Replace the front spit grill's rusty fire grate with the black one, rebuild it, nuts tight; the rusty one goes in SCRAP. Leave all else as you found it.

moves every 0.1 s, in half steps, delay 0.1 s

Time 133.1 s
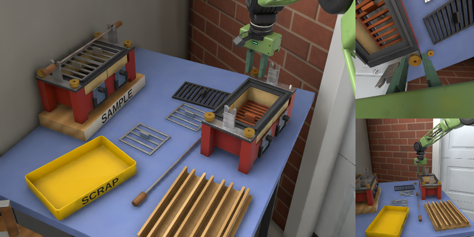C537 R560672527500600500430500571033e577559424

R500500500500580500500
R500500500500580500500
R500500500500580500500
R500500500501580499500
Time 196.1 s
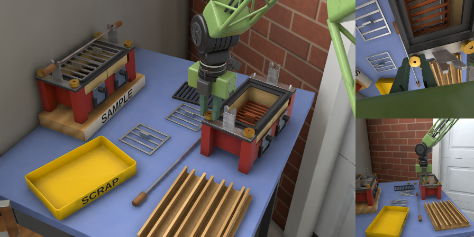C537 R523672473500600500586500449024e556532392

R499500499500420500500
R499500499500420500500
R499500499499432501500
R499500499499464501500
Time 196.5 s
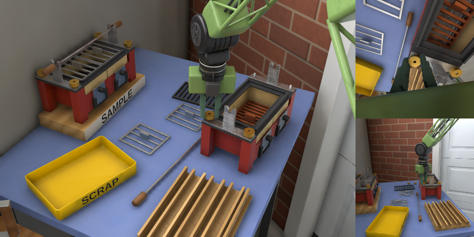C537 R523672473500600500600500507024e555532392

R499500499500490500500
hold
hold
R500500500500500500510
R500500500500500500509
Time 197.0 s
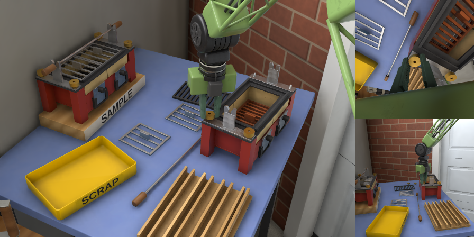C537 R523672473500600500599500517024e555532392

hold
hold
R500500500500514500500
R500500500500546500500
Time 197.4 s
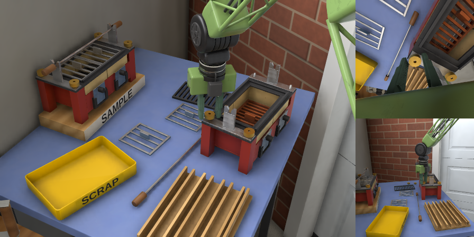C537 R523672473500600500599500517034e555532392

R500500500500570500500
R500500500500578500500
R500500500500580500500
R500500500500580500500
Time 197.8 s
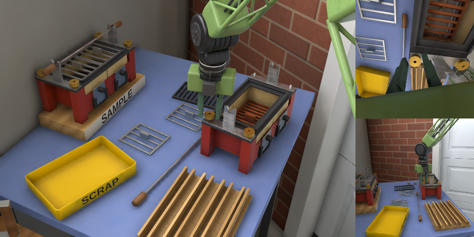C537 R523672473500600500598500479034e555532392

R500500500500580500500
R500500500500580500500
R500500500500580500500
R500500500500580500500
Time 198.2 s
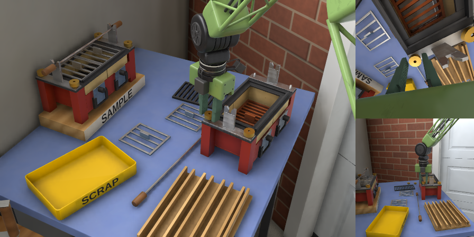C537 R523672473500600500562500422034e555532392

R500500500500580500500
R501500499500580500500
R501500499500580500500
R500500500500580500500
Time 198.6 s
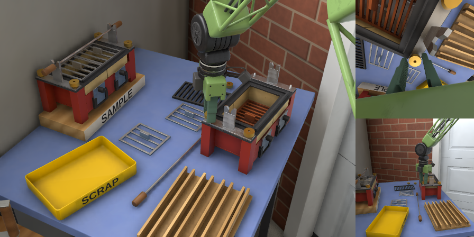C537 R523672472500600500505500400034e556532392

R499500501500580500500
R500500500500580500500
R499500499500580500500
R500500500500578500500
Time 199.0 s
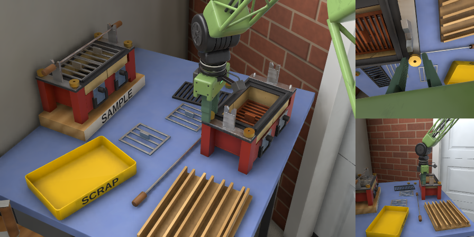C537 R523672473500600500447500415034e556532392

R500500500500578500500
R500500500500580500500
R500500500500580500500
R500500500500562500466
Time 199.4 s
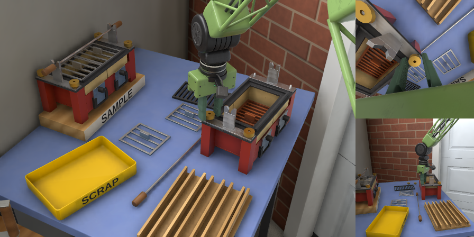C537 R523672472500600500408500461034e556532392

R500500500500530500500
hold
hold
hold
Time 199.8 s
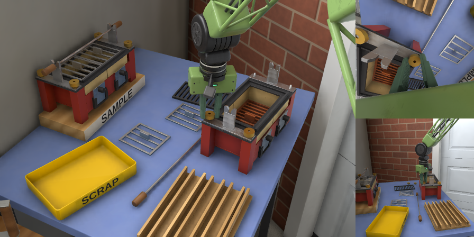C537 R523672472500600500401500489025e556532392

hold
R500500500500482500500
R500498500500448500500
R500498500500426500500
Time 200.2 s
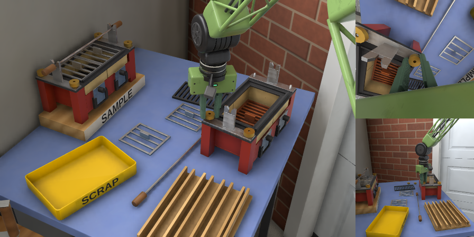C537 R523672472500600500401500483024e556532392

R500496500500420500500
R500496500500420500500
R500498500500420500500
R500498500500420500500
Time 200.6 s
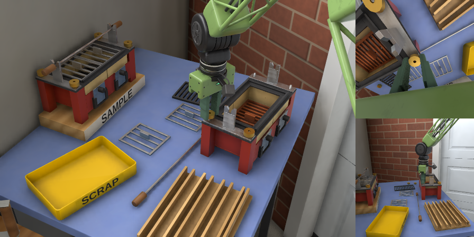C537 R523671472500600500427500431024e556532392

R500498500500420500500
R500498500500420500500
R500498500500424500500
R500498500500452500500
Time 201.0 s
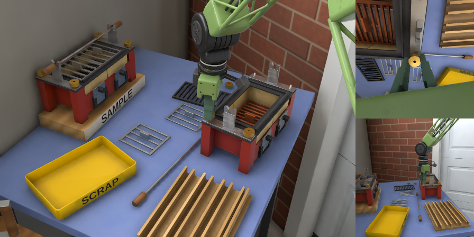C537 R523671472500600500480500402024e556532392

hold
R500500500500498500500
hold
R500498500
R500490500
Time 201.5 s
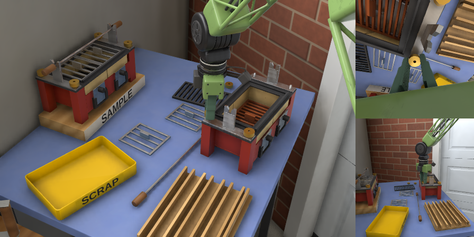C537 R523671472500600500502500400024e556531392

R500478500
R500462500500502500500
R497452500500508500500
R476462502500524500500
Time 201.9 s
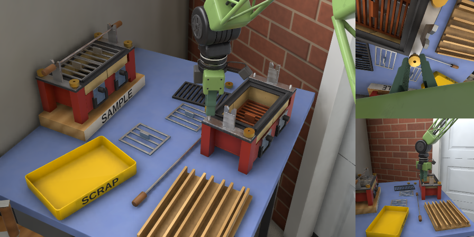C537 R523667472500600500501500400024e557529390

R452484507500540500500
R439524509500542500500
R441556510500536500500
R445580509500534500500
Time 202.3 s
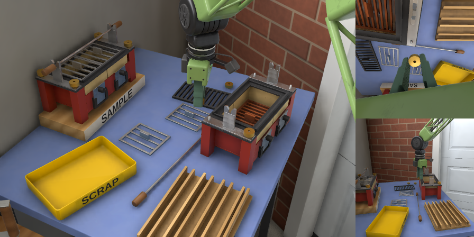C537 R514663473500600500476500403024e552531389

R452584507500534500500
R459586505501532501500
R463590504501530501500
R470584502500528500500
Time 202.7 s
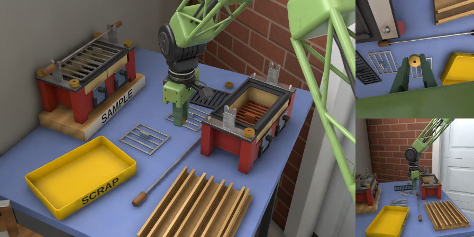C537 R504681475500600500452500412024e543542398

R477572503500526500500
R484552502500520500500
R492534500500512500500
R497514500
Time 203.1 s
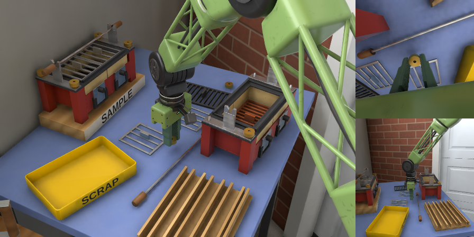C537 R498697476500600500436500423024e536552404

R500504500
hold
hold
hold
R500506500
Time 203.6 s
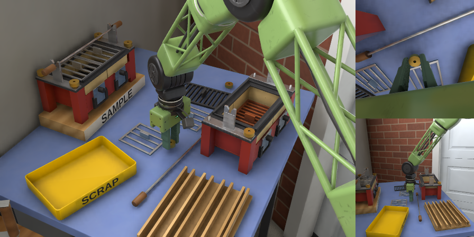C537 R498699476500600500435500424024e535553405

R500514500501500501500
R500518500
R500514500
R499508501
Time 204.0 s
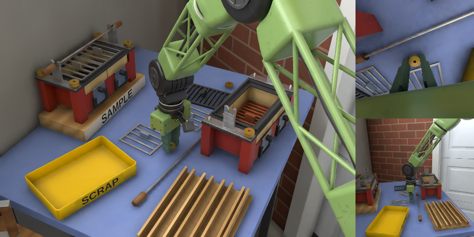C537 R498702476500600500435500424024e535554406

hold
hold
R500502500500500500510
hold
hold
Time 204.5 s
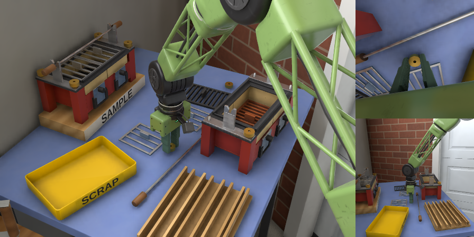C537 R498703476500600500435500424026e535555406

hold
R500498500
hold
hold
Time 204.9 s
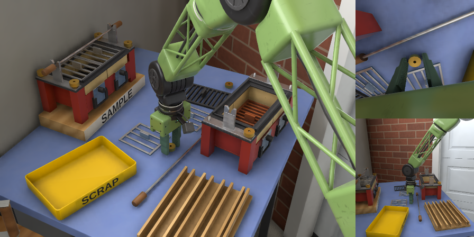C537 R498703476500600500435500424035e535555406

hold
R500486500
R500470500500504500500
R506452497500524500500
R511444497500548500500
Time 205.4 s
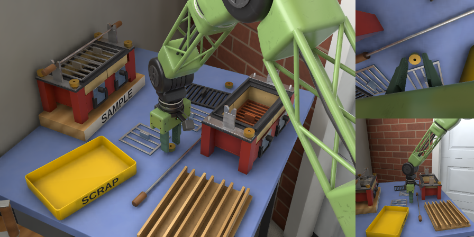C537 R498699476500600500434500425035e536553405

R515436495500564500500
R515436492499572499500
R515436492500576500500
R518436492500576500500
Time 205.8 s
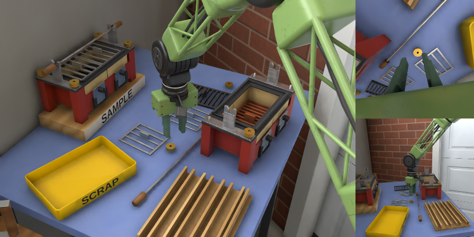C537 R501686475500600500408500461035e540545399

R521436492499576501500
R522442491499576501500
R528442491500576500500
R531444488499576499503
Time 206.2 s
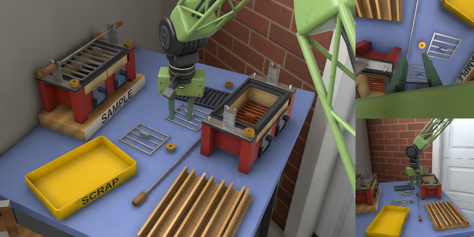C537 R505672473499600500402499519035e546536393

R535448486499576499500
R538452483500576500500
R543458480500576500500
R548464482500576500500
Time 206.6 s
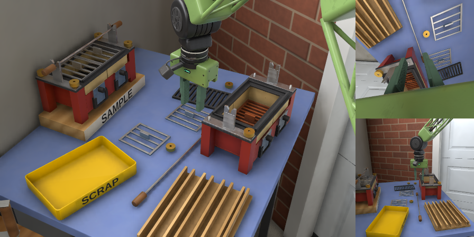C537 R512662470500600500424500565038e552528386

R550474482500576500500
R553478479500576500500
R557488477500576500500
R559496476499576499500
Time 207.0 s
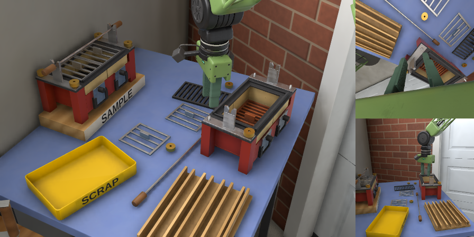C537 R522655466500600501472499596038e560521380

R560500474497576500500
R560502477500576500500
R555508480500576500500
R546518480500576500500
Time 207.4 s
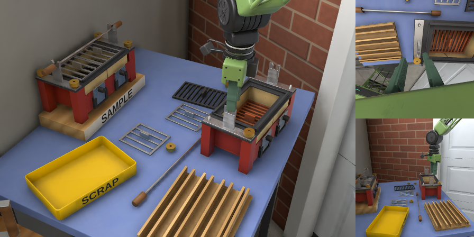C537 R536654461499600500530500595038e567517376

R536530485499572499500
R528532488499564499500
R517530494500546500500
R510520495500528500500
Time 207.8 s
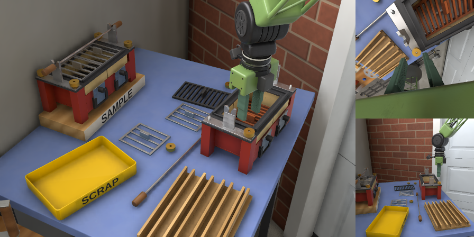C537 R545658457500600500576500565038e571517377

R503510497500514500500
hold
hold
hold
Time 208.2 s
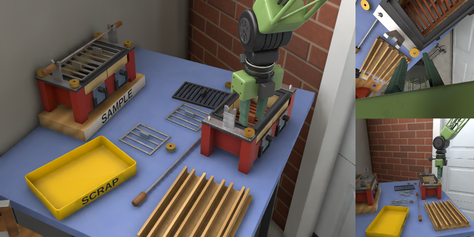C537 R547662456499600500587500549038e571517378

hold
R500510500500498500497
R499522501500498500496
R499536501499500499500
R500544500
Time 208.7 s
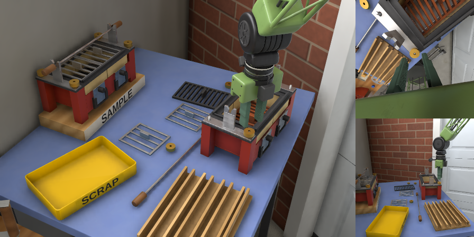C537 R547664456500600500587500550034e570518379

R500538500
R500524500
R500510500
hold
